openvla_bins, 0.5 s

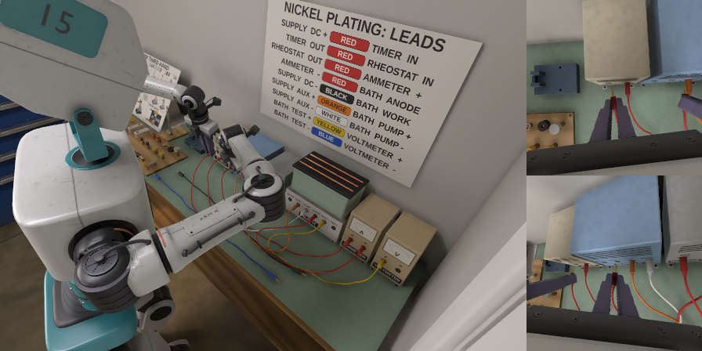R -107 -36 1121, -9 29 95, 53 82 -21, 11. L -210 -94 1199, 8 63 77, 79 43 -43, 11. Base. Camera 778, 7 -78 -63

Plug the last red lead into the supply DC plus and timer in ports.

103 127 155 136 114 118 0 121 129 137 128 142 137 0 128 128 128
